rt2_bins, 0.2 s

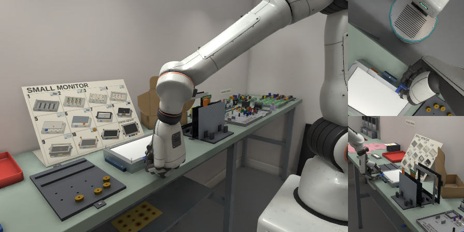R 511 239 39, 83 -3 -56, -56 -4 -83, 17, tips 22 46 177, 34 87 178, 8 83 176, -14 57 92, -30 55 85. Base. Camera 34 639 339, 66 -70 -25, -73 -68 -2

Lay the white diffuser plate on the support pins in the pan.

0 114 128 134 128 128 128 208 128 128 128 128 128 128 128 129 129 128 128 128 128 128 128 128 128 128
